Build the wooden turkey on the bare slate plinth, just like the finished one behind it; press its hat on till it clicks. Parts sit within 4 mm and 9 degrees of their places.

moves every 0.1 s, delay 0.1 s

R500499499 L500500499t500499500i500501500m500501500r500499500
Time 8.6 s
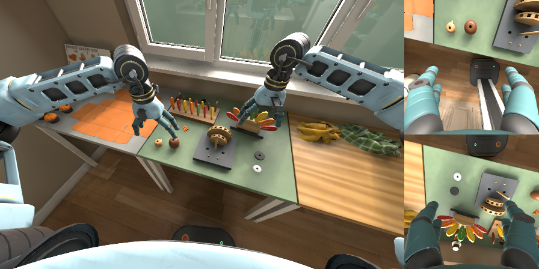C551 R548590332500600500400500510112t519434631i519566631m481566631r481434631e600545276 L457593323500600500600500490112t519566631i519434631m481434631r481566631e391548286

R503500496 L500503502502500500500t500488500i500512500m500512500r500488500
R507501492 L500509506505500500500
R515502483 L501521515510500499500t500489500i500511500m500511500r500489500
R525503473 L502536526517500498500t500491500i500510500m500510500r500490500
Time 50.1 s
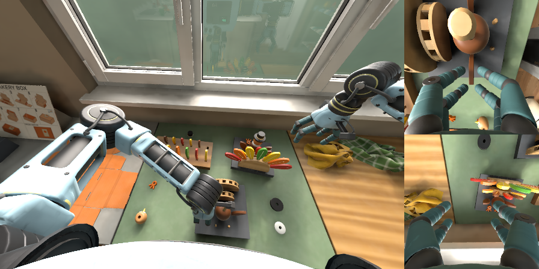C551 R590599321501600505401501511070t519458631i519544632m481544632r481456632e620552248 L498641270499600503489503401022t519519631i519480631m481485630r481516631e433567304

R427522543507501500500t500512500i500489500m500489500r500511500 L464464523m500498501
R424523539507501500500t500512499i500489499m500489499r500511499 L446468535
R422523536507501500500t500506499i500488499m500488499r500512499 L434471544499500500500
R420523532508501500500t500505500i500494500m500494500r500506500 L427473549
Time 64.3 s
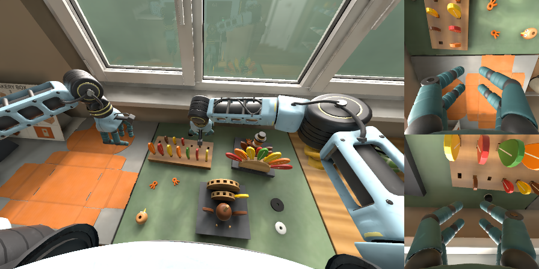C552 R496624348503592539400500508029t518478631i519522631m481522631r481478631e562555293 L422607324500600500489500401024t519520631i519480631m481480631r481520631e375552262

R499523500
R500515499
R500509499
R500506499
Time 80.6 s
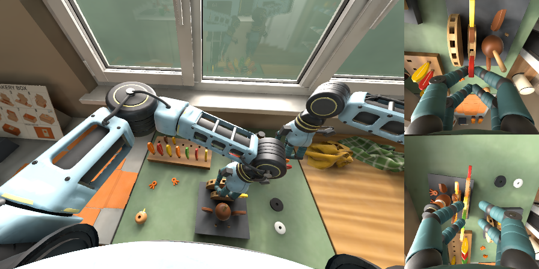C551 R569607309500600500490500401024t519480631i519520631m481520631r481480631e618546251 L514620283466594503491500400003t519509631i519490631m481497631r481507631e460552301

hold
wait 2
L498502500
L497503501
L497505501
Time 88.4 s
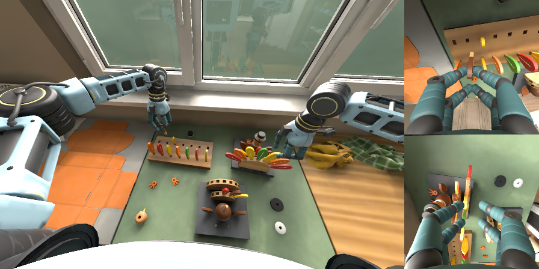C552 R570607309500600500490500401024t519480631i519520631m481520631r481480631e619546250 L452615344491596475594500466003t519507630i519488631m481496630r481506630e409551298

L552496427511544491500
L555503423510545489500
L555508423508544488500
L555511423507544487500
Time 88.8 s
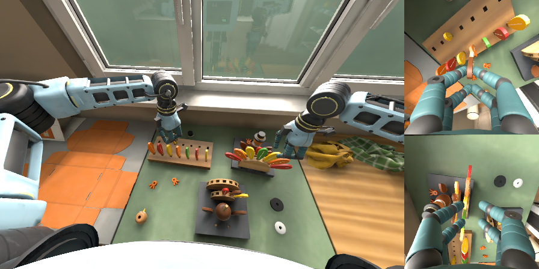C551 R570607309500600500490500401024t519480631i519520631m481520631r481480631e618546251 L467611325491599493570502429003t519507630i519488631m481496630r481506630e403547295

L555513423505544486500e515506509
L553514425504544485500e521507511
L549515430502541486500
L542516439501536487500
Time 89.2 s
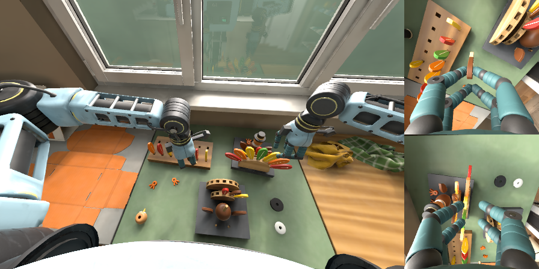C551 R570607309500600500490500401024t519480631i519520631m481520631r481480631e618546251 L484615302503600502531501405003t519507630i519488631m481496630r481506630e407549297

L532520454500528489500
L523524469499521492500
L515525482
L510522490499507497500t500487494i499524488
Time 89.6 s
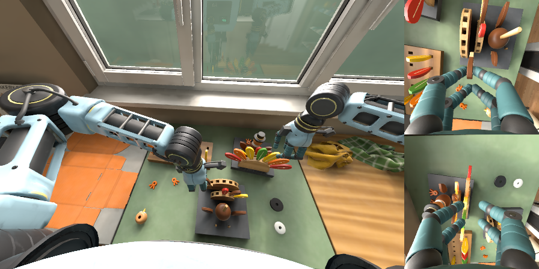C551 R569607309500600500490500401024t519480631i519520631m481520631r481480631e618546251 L495621286514599501498501400003t519507630i519488631m481496630r481506630e413553301

L506516495
L504510498
L502506499
L501503499
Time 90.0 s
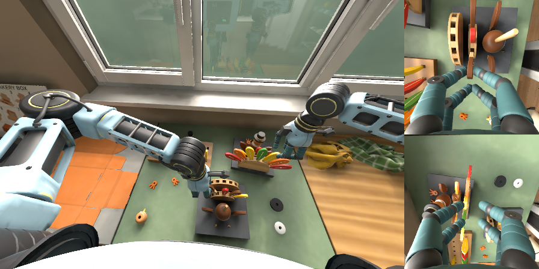C551 R569607309500600500490500401024t519480631i519520631m481520631r481480631e618546251 L498627284517599499492500400003t519507631i519488631m481496630r481506630e416557302

L501501499
hold
L500500499
hold
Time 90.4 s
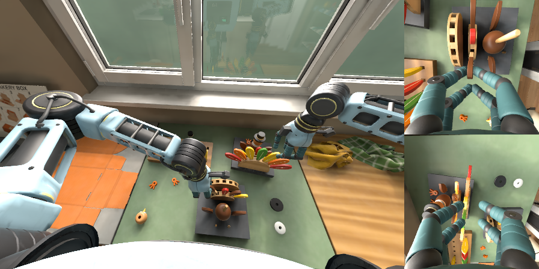C551 R569607309500600500490500401024t519480631i519520631m481520631r481480631e618546251 L499628284517599499492500400003t519507631i519488631m481496630r481506630e417557302

hold
L500501498
L502503498500501500500
L502504498i499523488
L503504498i499523488
L502505499i499523488
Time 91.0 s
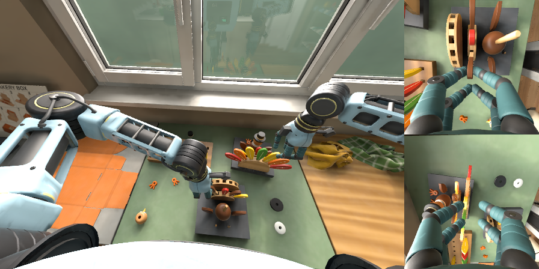C551 R569607309500600500490500401024t519480631i519520631m481520631r481480631e618546251 L499628284517599499491500400003t519507631i519488631m481496630r481506630e418558302

L503506499501500499500i499523487
L503508498502499499500
L504509496503499499500
L505510496503498499500
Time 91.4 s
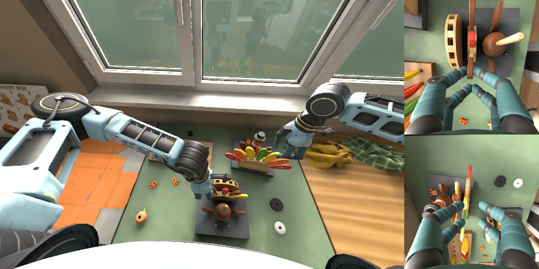C551 R569607309500600500490500401024t519480631i519520631m481520631r481480631e618546251 L501631284517598500491501400003t519508631i519488631m481496630r481506630e419559302

L505510496i499523488
L503507497502499499500i499523488
L501504498i499523488
Li499523488
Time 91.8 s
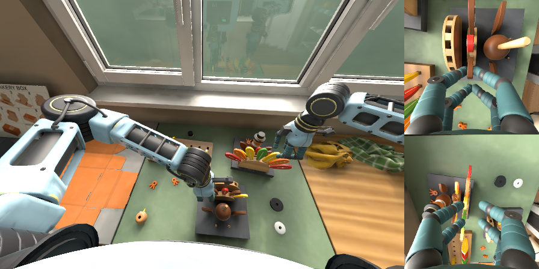C551 R569607309500600500490500401024t519480631i519520631m481520631r481480631e618546251 L502633283518598502493504400003t519508631i519488631m481496630r481506630e421561303

L500501499i499523488
Li499523488
Li499523488
Lt500490495i499518491m500516491r500485492
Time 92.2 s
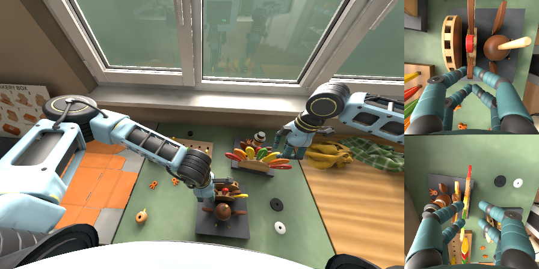C551 R570607309500600500490500401024t519480631i519520631m481520631r481480631e619546251 L502634283518598503493504400003t519508631i519488631m481496630r481506630e421561303

Lt500497499i500506498m500506498r500495498
L499500499t500501500i500499500m500499500r500501500
Lt500503500i500497500m500497500r500503500
L498499499t500505500i500495500m500495500r500504500
L496494499t500514500i500487500m500485500r500512500
L493487500500499500500t500512500i500490500r500512500
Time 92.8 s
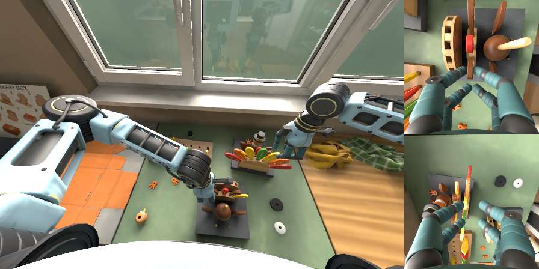C551 R569607309500600500490500401024t519480631i519520631m481520631r481480631e618546251 L502634283518598503493504400010t519511631i519485631m481493631r481510631e421561303

L490476500500498501500t500507500i500496500m500489500
L488469503500495502500r500505500
L485470513499488504500
L480478526499479507500
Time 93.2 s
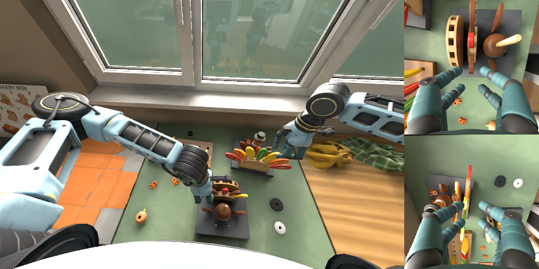C551 R569607309500600500490500401024t519480631i519520631m481520631r481480631e618546251 L500628283518598503494504400029t519522631i519477631m481479631r481521631e418558302

L471487544497469511500
L463494559496461514500
L457499569494456515500e486492494
L454502574492453515500
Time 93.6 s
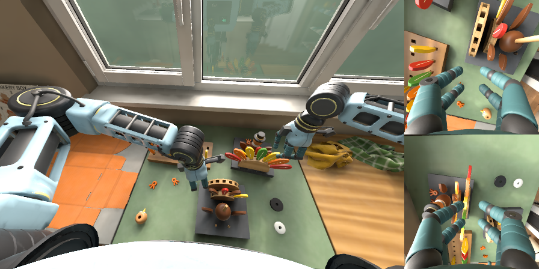C551 R569607309500600500490500401024t519480631i519520631m481520631r481480631e618546251 L491622297505600504527502404028t519522631i519478631m481478631r481522631e412553300

L453503576490452514500
L452505576489451513500
L451506576487451512500
L452508575487452510500
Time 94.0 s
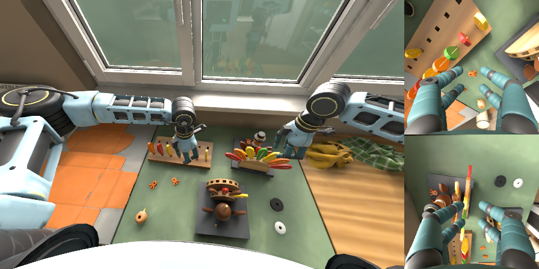C551 R569607309500600500490500401024t519480631i519520631m481520631r481480631e618546251 L478623317492599493565500424028t519522631i519478631m481478631r481522631e411553299

L455509570487456508500
L461511561488461506500
L470516545490469504500
L479521529493477503500
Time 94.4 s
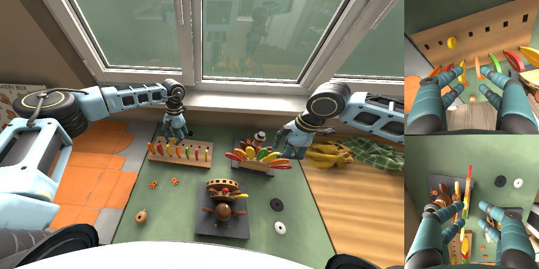C551 R569607309500600500490500401024t519480631i519520631m481520631r481480631e619546250 L464626341492596472595499468028t519522631i519478631m481478631r481522631e418558302

L488522515497486502500
L494521507499493501500
L497516502
L499511500
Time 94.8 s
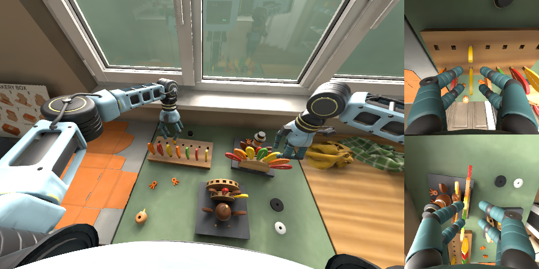C551 R569607309500600500490500401024t519480631i519520631m481520631r481480631e618546250 L460632347495594466599499484028t519522631i519478631m481478631r481522631e422562303

L500507499
L500504499
L499502499
L499501499
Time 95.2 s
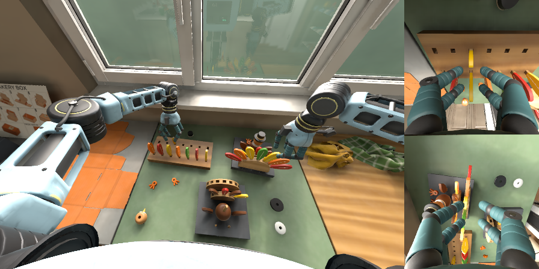C551 R569607309500600500490500401024t519480631i519520631m481520631r481480631e618546251 L460634347495594466599499484028t519522631i519478631m481478631r481522631e423563303

hold
hold
hold
L499507498500499500500t500495500i500505500m500505500r500495500
L498515497501499501500
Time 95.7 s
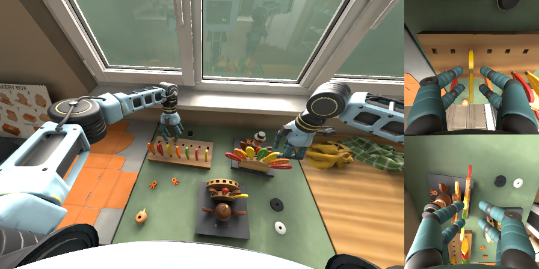C551 R569607309500600500490500401024t519480631i519520631m481520631r481480631e618546251 L460635347495594466599499484028t519522631i519478631m481478631r481522631e423563303

L498518497t500495500i500505500m500505500
L498516498t500495500i500505500m500505500r500495500
L499510499t500495500i500505500m500505500
L500505499t500495500i500505500m500505500r500496500
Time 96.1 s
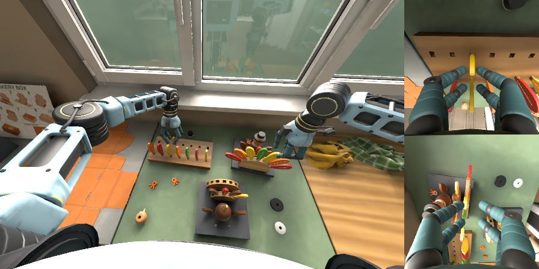C551 R569607309500600500490500401024t519480631i519520631m481520631r481480631e618546251 L459640346494594467599501485015t519515631i519484631m481485631r481516631e423565303

Lt500495500i500505500m500505500r500496500
Lt500495500i500505500m500505500r500496500
Lt500499500i500503500m500505500r500496500
Lt500501500i500500499m500505500r500495500
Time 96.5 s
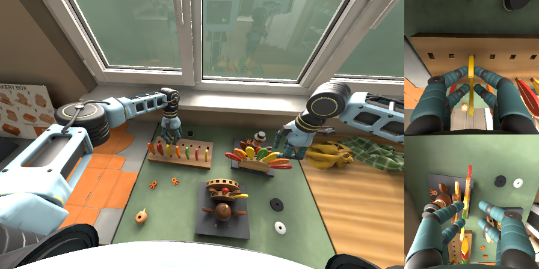C551 R569607309500600500490500401024t519480631i519520631m481520631r481480631e618546251 L459641347494594467599501485006t519510631i519488632m481490631r481511631e423566303

L499500499i500500499m500505500
Lr500495500
Lt500496498i500505498m500504498r500497498
Lt500491496i500514494m500512493r500489494
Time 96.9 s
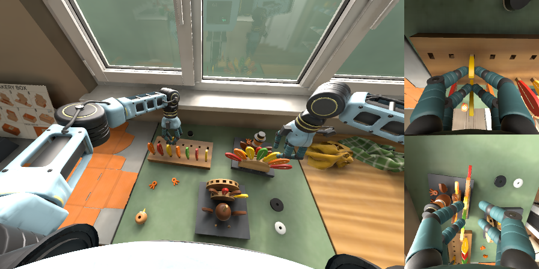C551 R569607309500600500490500401024t519480631i519520631m481520631r481480631e618546251 L459641347494594467599501485008t519511631i519488631m481494632r481508631e424566303

Lt500486493i500521490m500519488r500481489
Lt500486494i500522489m500520488r500479489
Lt500486494r500480489
hold
L499498498
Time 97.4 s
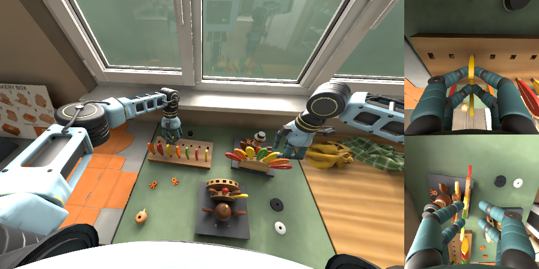C551 R569607309500600500490500401024t519480631i519520631m481520631r481480631e618546251 L459641347494594467599501485003t519509630i519490630m481496630r481506630e424566303

L499492498
L499483498500499500500
L500466499498498500500
L500449499497495500500
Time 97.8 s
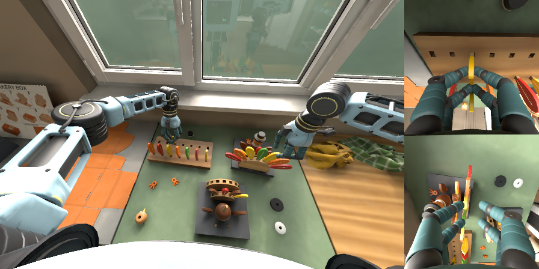C551 R569607309500600500490500401024t519480631i519520631m481520631r481480631e618546250 L459638346495594467599500485003t519509630i519490630m481496630r481506630e423565302

L499433499494491500500
L500425498492487500500
L502429492488482500500
L506441484484477499500
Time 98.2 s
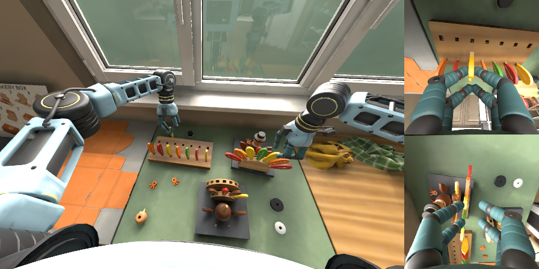C551 R569607309500600500490500401024t519480631i519520631m481520631r481480631e618546251 L460619346498592461600500495003t519509630i519490630m481496630r481506630e421558303

L512461470479469497500e489494498
L518480457475463495500e474504492
L523500445473458492500
L525514438472456489500
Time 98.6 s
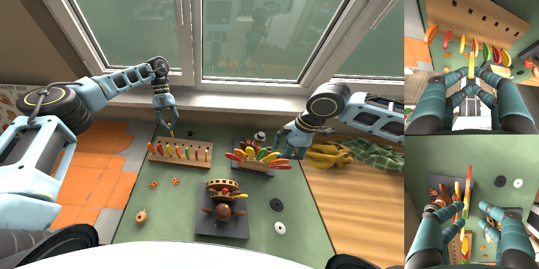C551 R569607309500600500490500401024t519480631i519520631m481520631r481480631e618546251 L464607337516582446596499527003t519509630i519490630m481496630r481506630e417554302

L527525433473455485500
L528531429474454481500
L530535427476454478500
L530537426479453476500
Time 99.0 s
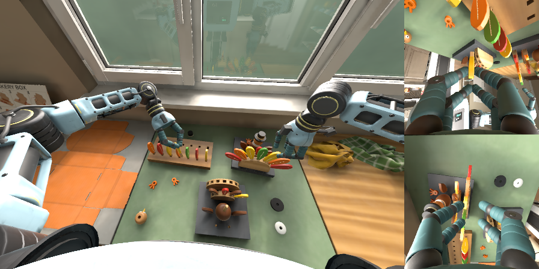C551 R570606309500600500490500401024t519480631i519520631m481520631r481480631e619546250 L474614317554561442574498567003t519509630i519490630m481496630r481506630e399562293

L531537427482454475500
L530537429486456474500
L528534438490461477500
L524531448493467481500
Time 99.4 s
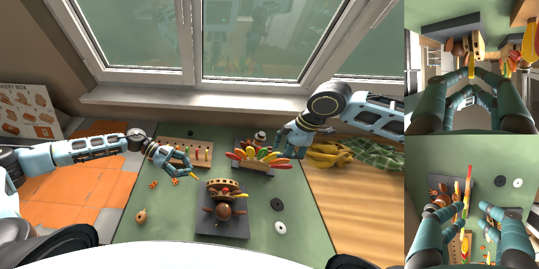C551 R570606309500600500490500401024t519480631i519520631m481520631r481480631e619546251 L486625294591529471530499595003t519509630i519490630m481496630r481506630e381574269

L519525463496476488500
L515519476498485493500
L511512487499492497500
L508507493
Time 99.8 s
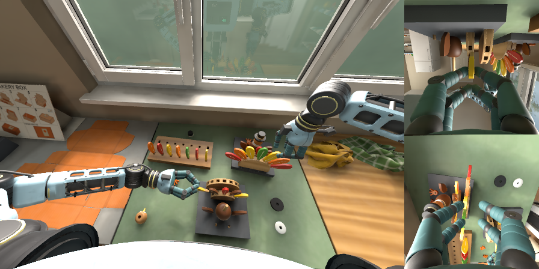C551 R570606310500600500490500401024t519480631i519520631m481520631r481480631e619546251 L491632285598518490510500600003t519509630i519490630m481496630r481506630e380580262

L505504497
hold
hold
L501500499
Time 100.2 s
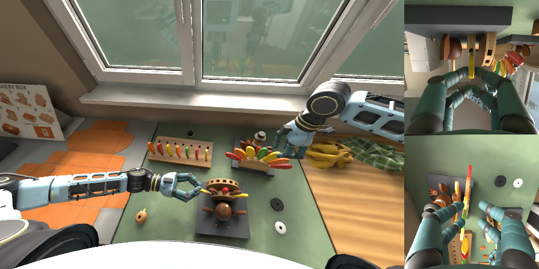C551 R570606310500600500490500401024t519480631i519520631m481520631r481480631e619546251 L492633285598517492509500600003t519509630i519490630m481496630r481506630e380581262

L501500499
hold
hold
L500500499
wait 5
L501500499
hold
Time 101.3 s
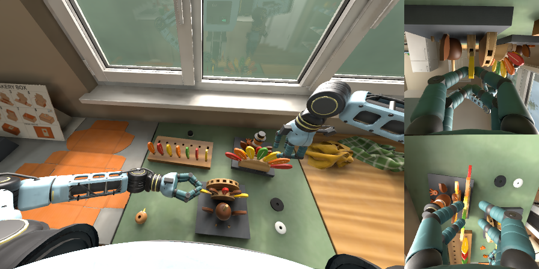C551 R570606310500600500490500401024t519480631i519520631m481520631r481480631e619546251 L493633285598518492509500600003t519509630i519490630m481496630r481506630e380582262

hold
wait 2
L501501498t500487494i500522488
L502502497
L503503497
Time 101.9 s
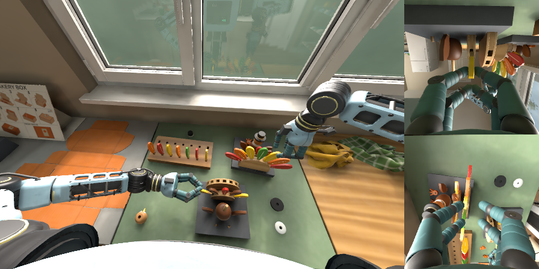C551 R570606310500600500490500401024t519480631i519520631m481520631r481480631e619546251 L493633285598517492509500600003t519509630i519490630m481496630r481506630e380582262

L504503498
L505503498
L506503499
L507504499500501500500
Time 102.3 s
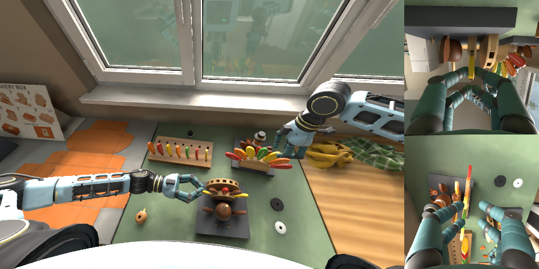C551 R570606310500600500490500401024t519480631i519520631m481520631r481480631e619546251 L494634284598517492509500600003t519509630i519490630m481496630r481506630e381583263

L509505500499502500500e509505510
L509506500499502499500e510506511
L509506500499502499500e509506510
Le506505506
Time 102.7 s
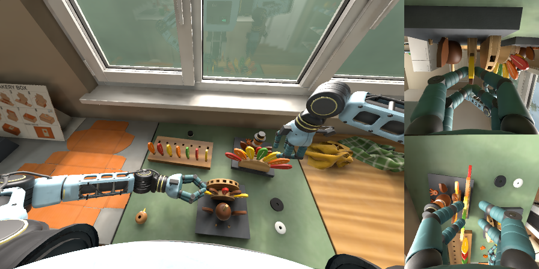C551 R570607310500600500490500401024t519480631i519520631m481520631r481480631e619546251 L497636284598517490510501599003t519509630i519490630m481496630r481506630e383585265

L504502499
hold
hold
hold
hold
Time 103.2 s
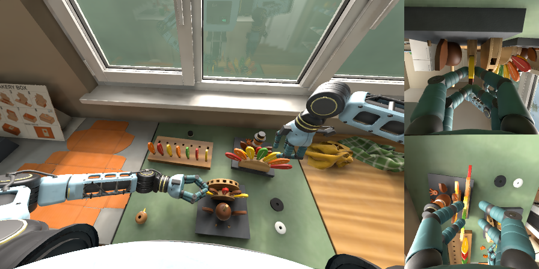C551 R570607310500600500490500401024t519480631i519520631m481520631r481480631e619546251 L498637284598516489511501599003t519509630i519490630m481496630r481506630e385586266

Rt500498500i500502500m500502500r500498500 L500499499t500494497i500512495m500510495r500490495
Lt501500500i500499500m500499500r500499500
L499499499t500502500i500498500m500498500r500502500
R499499499 L498499500t500504500i500496500m500496500r500504500
R495494500500504501500 L494496500500500501500t500510500i500491500m500488500r500511500
R487490502501510502500 L486491503500500503500t500509500i500491500m500488500
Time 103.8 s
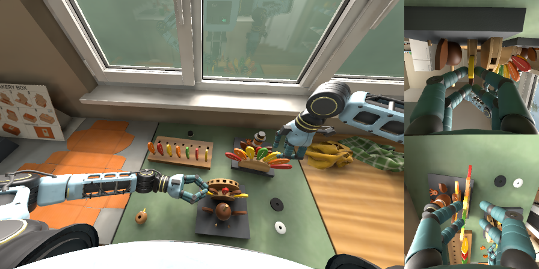C551 R570607310500600500490500401028t519478631i519522631m481522631r481478631e619546251 L498637284598517489511501599009t519512630i519487631m481493631r481509630e384586266

R469491508501522504500 L473481510501500510500t500505500i500495500r500508500
R449496513502533507500 L460470518502500519500m500495500
R431504518504543509500 L449459528504501530500
R419512520505548510500e467492548 L443452535504501538500r500502500
